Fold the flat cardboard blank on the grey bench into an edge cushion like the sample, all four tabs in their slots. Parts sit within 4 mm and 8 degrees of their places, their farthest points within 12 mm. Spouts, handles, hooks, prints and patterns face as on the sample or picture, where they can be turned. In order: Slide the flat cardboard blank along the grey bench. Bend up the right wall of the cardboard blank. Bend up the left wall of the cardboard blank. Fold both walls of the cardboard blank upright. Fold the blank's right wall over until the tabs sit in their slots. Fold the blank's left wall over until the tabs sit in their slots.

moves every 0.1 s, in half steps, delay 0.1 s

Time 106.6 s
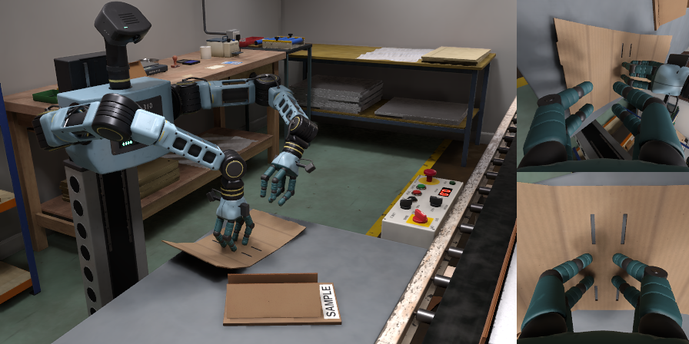C521 R479672573500600500565500576026t519479631i519521631m481521631r481479631e413581559 L506654606458577451450436442026t518521631i519479631m481478631r481521631e503598703

hold
Rr500497501
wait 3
Ri500509502m500509502
L502502499
L504502498
hold
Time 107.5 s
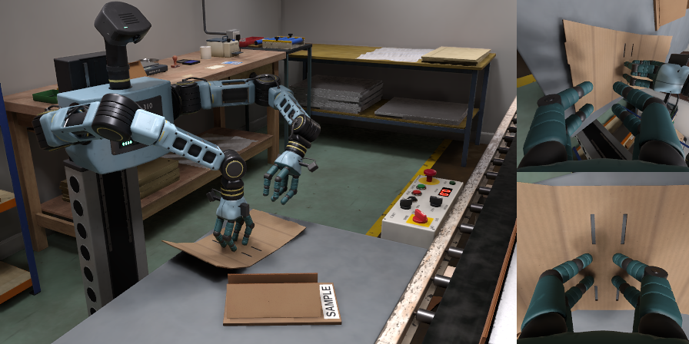C521 R479672573500600500565500576026t519479631i519521631m481521631r481479631e413581559 L507654607458576451450436442026t518521631i519479631m481478631r481521631e503598704

hold
hold
R498518501 L510522511490500507500
Rm500510502 L519544522481500516500
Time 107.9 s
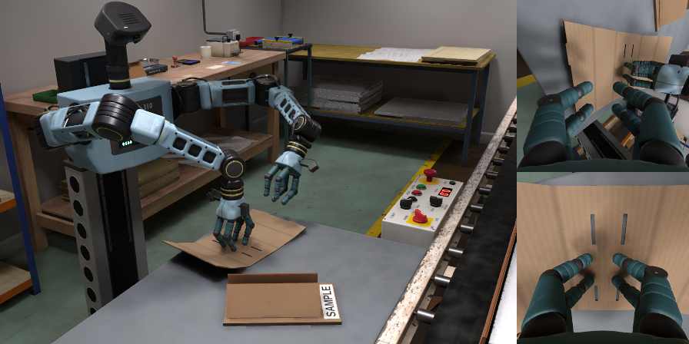C521 R479672573501600500565500576026t519479631i519521631m481521631r481479631e413581559 L508654607458576451450435442026t518521631i519479631m481478631r481521631e503598704

R498516501i500510502r500496501 L527558527477500520500
R498516501 L523558524477500520500
L517552516481498516500
L508544507484498512500
